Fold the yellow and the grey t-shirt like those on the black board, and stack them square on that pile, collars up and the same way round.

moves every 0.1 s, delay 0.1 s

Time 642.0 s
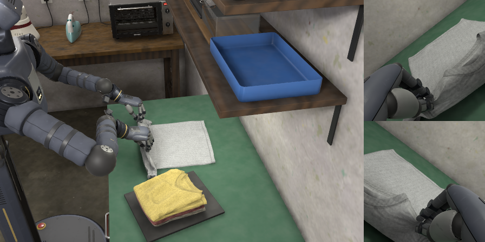C534 R452745562521596517593475527000t514539625i519553626m503552626r488547622l473549609e430686469 L440748617525596490403525499000t516459626i522446627m504449627r487453621l472451609e337709666

R483504496502500492500e493512497 L490502499500500493500
R484506496502500493500e493512498 L489504499500500493500
R484507496502500494500e493512498 L489505498500500493500
R485507496502500494500 L490504498500500494500e482503494
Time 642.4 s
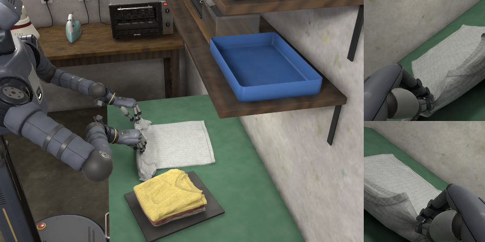C534 R445747560531593520590465527000t514539625i519553626m503552626r488547622l473549609e427690468 L435750616535593490406535500000t516459626i522446627m504449627r487453621l472451609e328710664

R486508497501500495500t503525490 L491505499500500495500e484503495
R487509497501500497500 L491506499500499496500e486503494
R489510497501500498500 L491508498e487504493
R490511498500500498500 L493509498500500498500
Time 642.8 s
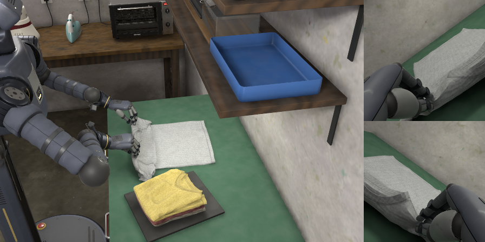C534 R439750559537590522587458526000t514539625i519553626m503552626r488547622l473549609e424695468 L431752615542590490409542499000t516459626i522446627m504449627r487453621l472451609e321712662

R490513498 L493510499
R492513498500500499500 L494510499500500499500
R494512499 L495509499
R496509499 L496507499
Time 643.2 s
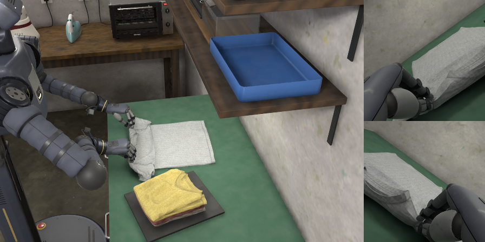C534 R435756558539590522586456526000t514539625i519553626m503552626r488547622l473549609e422699468 L429756615543590490410544499000t516459626i522446627m504449627r487453621l472451609e316713658

R497506499 L497505500
hold
R500501500
hold
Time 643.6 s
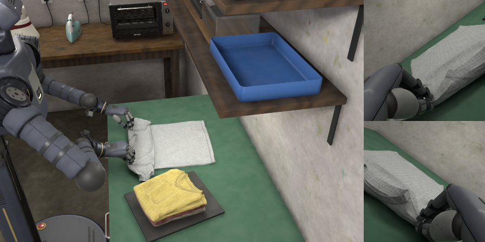C534 R434758558538590522586457526000t514539625i519553626m503552626r488547622l473549609e420701468 L428758615543590490410544499000t516459626i522446627m504449627r487453621l472451609e314714657

hold
R500496500 L500497500500500499500
R500491500501500499500 L500492500
R500487500e504495499 L499487500500500499500
R499484500500500499500e505494500 L500484500
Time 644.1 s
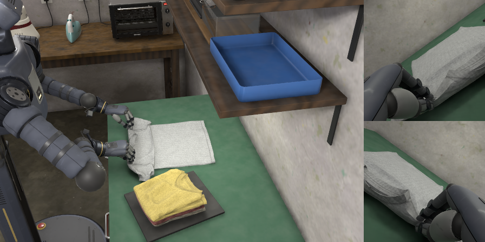C534 R434756558539589523586456526000t514539625i519553626m503552626r488547622l473549609e420701468 L428756615544589490410544499000t516459626i522446627m504449627r487453621l472451609e314714657

R499483500500500498500e504494499 L500483500500500499500
R500483499 L500483500500500498500
R500483499500500498500 L499483500500500498500
R500483499501500498500 L499482500500500498500
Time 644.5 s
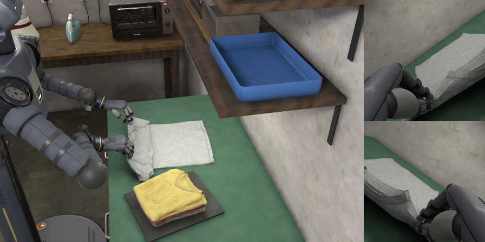C534 R434749558541588523585454526000t514539625i519553626m503552626r488547622l473549609e422698467 L428749615546588490411546499000t516459626i522446627m504449627r487453621l472451609e314712659

R500483500501500498500 L500483500500500498500
R500483500500500498500 L501483500500500498500
R500483500501500498500e505493501 L502483501500500497500
R501483500501500497500 L502483501500500497500
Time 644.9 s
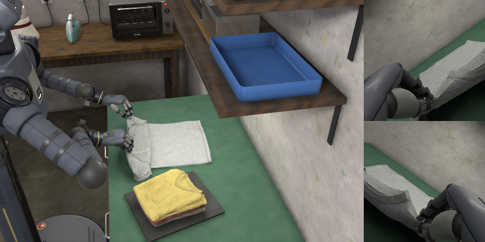C534 R434741558543587524584451525000t514539625i519553626m503552626r488547622l473549609e423696466 L428741615549587490413549499000t516459626i522446627m504449627r487453621l472451609e314710661

R501485500 L501485500500500498500
R500487500500500498500 L501487500500500498500
R500490500501500498500 L501490500500500498500e502496505
R501493500 L500493500e502496505
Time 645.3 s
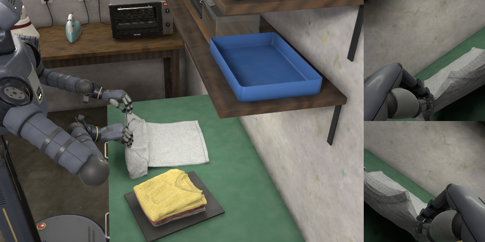C534 R435734558546585525582448525000t514539625i519553626m503552626r488547622l473549609e424694467 L429735615552585490415552499000t516459626i522446627m504449627r487453621l472451609e315709663

R501496500 L500496500e501498502
hold
hold
hold
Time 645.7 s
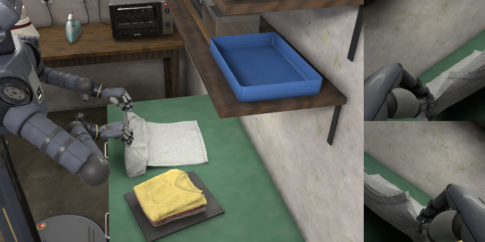C534 R435732558547584525581447524000t514539625i519553626m503552626r488547622l473549609e425693466 L429733615553584490415553499000t516459626i522446627m504449627r487453621l472451609e315708664

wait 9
R499504500 L499504500
R498508500499499501500 L499508500500501501500
R497512499499498503500 L498512500500501503500
R497515499499498504500 L496515501500501504500
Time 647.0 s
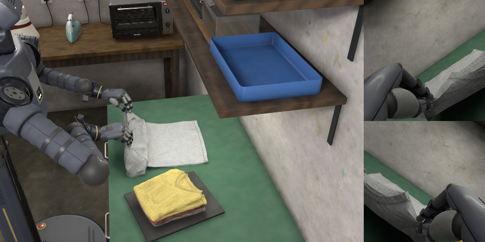C534 R435734558546585525582448525000t514539625i519553626m503552626r488547622l473549609e424694466 L429734615552585490415552499000t516459626i522446627m504449627r487453621l472451609e315708663

R497517499499498504500e499500497 L495517500500502504500
R496517499499497504500e500499497 L496517500501502504500
R496516499498497504500e499500496 L496516500501501504500
R496516498498497504500e498501496 L495516500500501505500
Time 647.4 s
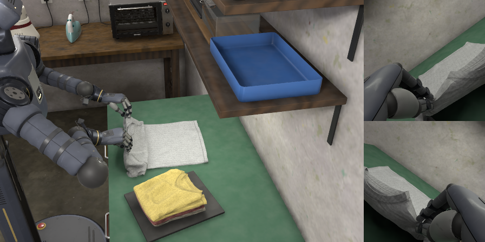C534 R433742558540588525584453529000t514539625i519553626m503552626r488547622l473549609e424694465 L427742615547588489412547502000t516459626i522446627m504449627r487453621l472451609e315707664

R495517498499497504500e498500496 L495517500500502505500
R494517498499497504500 L495517500500502505500
R493517499498496504500 L494517500500502505500
R493516499498496505500 L495516500501502505500
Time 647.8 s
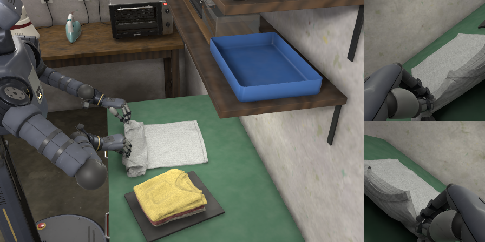C534 R431749557534591525585459534000t514539625i519553626m503552626r488547622l473549609e423695464 L424749615540591488409540504000t516459626i522446627m504449627r487453621l472451609e316706665

R495514499498497506500 L496514500501501506500
R497512499497497506500 L497512500500501506500
R498510499497497506500 L497510500500500506500
R499508499498498506500e505494501 L498508500501500507500
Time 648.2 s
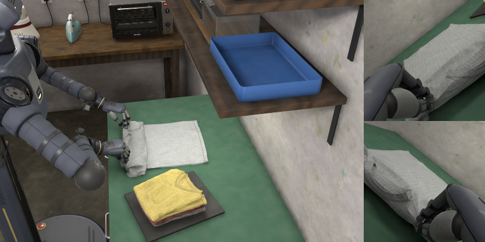C534 R428756556525594523586468540000t514539625i519553626m503552626r488547622l473549609e422695463 L422756614532594487406533506000t516459626i522446627m504449627r487453621l472451609e318706666

R499505499498499505500e505494502 L499506500501500506500
R500503500498499503500e503496501 L500504501500500504500
R500502500499499502500
hold
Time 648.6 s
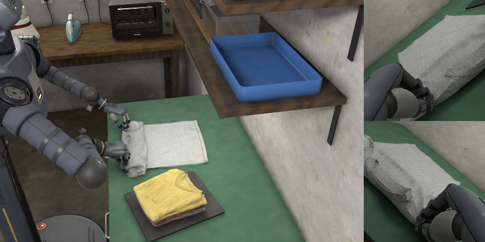C534 R427758556518596521587475543000t514539625i519553626m503552626r488547622l473549609e424693463 L421759614524596488403525506000t516459626i522446627m504449627r487453621l472451609e321705668

hold
hold
R500500500499500501500t503524491i500486495m501493496r500501500l499501500 L500500500500500501500t501477491i498515494m500507496r500499500l500499500
R500500500498499502500t502512495i501495498m501500498r499507500l498507501 L500500500501500503500t500489495i499506497m500500497r500493501l499494501
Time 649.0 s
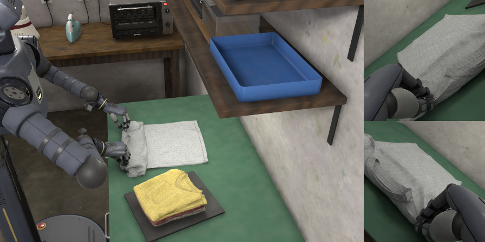C534 R427759556516597520587476543000t514539625i519553626m503552626r488547622l473549609e424693463 L421759614523596488403524506000t516459626i522445627m504449627r487453621l472451609e321705668

R500500500498499504500t501497498i502508500m500510499r500514500l499513501 L500501500501500505500t499505498i500494499m500491498r499485501l499487501
R501500500498499505500t500489499i501512500m500514500r500516500l500514500 L500501500500500506500t499514499i500490499m501491498r500483500l500484500
R500500500497499505500t500487500i500512499m500512500l501512499 L500500500500500506500t499515499i500487499m500487500l501490500
R499500500497498505500t500490501m500506500r500507500 L499500499501500506500i500492499l501494499
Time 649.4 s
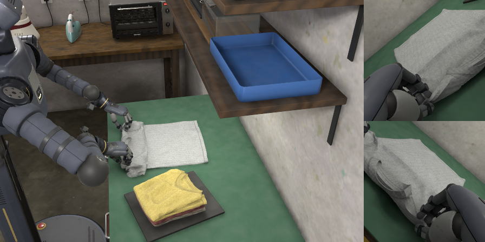C534 R427759556510598517587483545014t515534624i521562626m504563626r487561622l472562610e425691463 L421759615516598488402517506012t515466624i521438626m504440624r487438622l472437610e324704669

R498499500497498506500t500497500i500502499l501505499 L498500499501500506500t500503500i500498500m500495501l501496500
R497499499497498506500 L497499499500500506500
R494500499497498506500l500501500 L494500499500500507500l500498500
R492501497497498506500 L490501499500500507500
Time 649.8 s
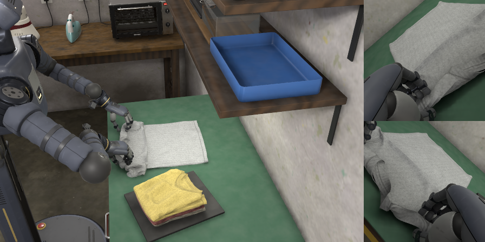C534 R425759556501599513587493549023t515528624i521566625m504566625r487566622l473568609e427688464 L420759614507599489400507506024t515472624i521434626m504434625r487434621l473432610e328704670

R490500497497498505500 L489500499501500505500m500501500
R490500496498498503500 L489499499501500503500
R491496496e501496499 L489496499500500502500
R492493496 L491492500
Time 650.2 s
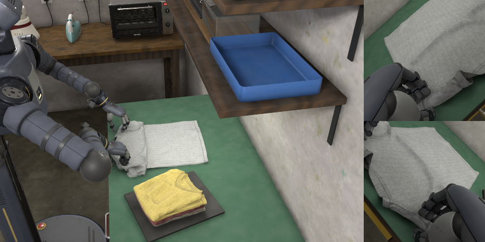C534 R421759554495599509586500551023t515528624i521566625m504566625r487566622l472568609e427687464 L415759614500599490400500506023t515472624i521434626m504434625r487434621l472432609e328702671

R495491498 L495491500
R498490499 L497491500
R500490499 L499490500
R501490499 L500490501
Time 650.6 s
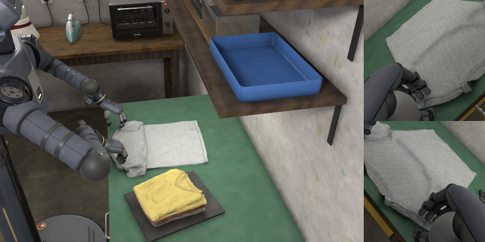C534 R419755553495599509586499551023t515528624i521566625m504566625r487566622l472568609e428685463 L412755614499599490400500506023t515472624i521434626m504434625r487434621l472432609e327700673

R501491499 L501490501500500499500
R501491500500500499500 L501490500
R502490500501500499500 L501491501500500499500
R503490500501500499500 L501490501
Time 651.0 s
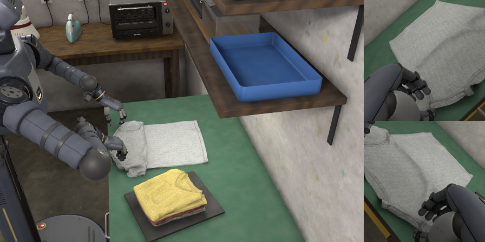C534 R420751553496599509586499551023t515528624i521566625m504566625r487566622l472568609e428683462 L413751614500599490400501506023t515472624i521434626m504434625r487434621l472432609e327698674

R504490500501500499500 L502490500500500498500
R505490500501500498500e503492500 L503490501
R507489501 L504489501500500498500
R508489502501500499500 L505489501499500498500
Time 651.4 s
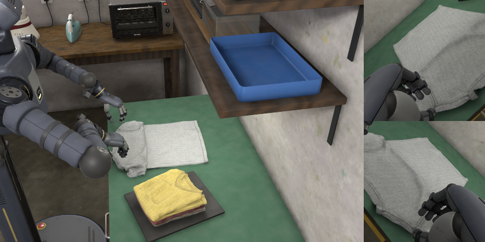C534 R422746553498599511586496551023t515528624i521566625m504566625r487566622l472568609e429681461 L414746615503599490400503506023t515472624i521434626m504434625r487434621l472432609e327697675

R508490502501500498500 L504491501499500498500
R508492501 L504492501500500498500e503494504
R507494501501500499500 L504493501e504496503
R506495501 L503495501
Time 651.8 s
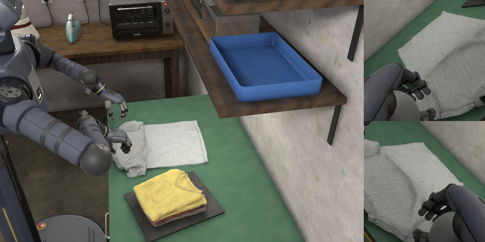C534 R426742554500599512586494551023t515528624i521566625m504566625r487566622l472568609e430678460 L416742615506599489400507506023t515472624i521434626m504434625r487434621l472432609e328695676

hold
hold
hold
R500500500499498500500t500491500i500509500m500509500r500509500l500509500 L506500501500502500500t500508500i500492500m500491500r500491500l500492500
